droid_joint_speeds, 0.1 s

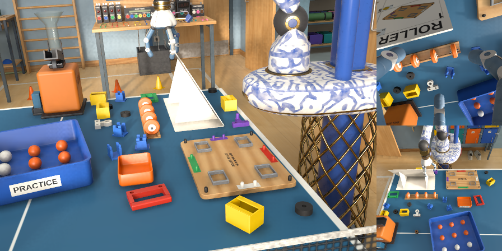R joints 16 19 1 105 -1 57 -61, 475 -116 297, -1 0 -100, 69 72 -1, 96, tips 0 -60 147, 46 27 147, -46 27 147. Torso joints 591. Base. Camera 604 1261 566, -13 -92 -37, -99 16 -5

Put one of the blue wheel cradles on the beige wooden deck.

[-0.30, 0.77, -0.20, -0.89, 0.13, 0.13, 1.33, 0.46, 0.000, 0.024, -0.001, -0.030, -0.019, -0.001, 0.030, -0.019, -0.001, 0.000, 0.000, 0.000, 0.00]
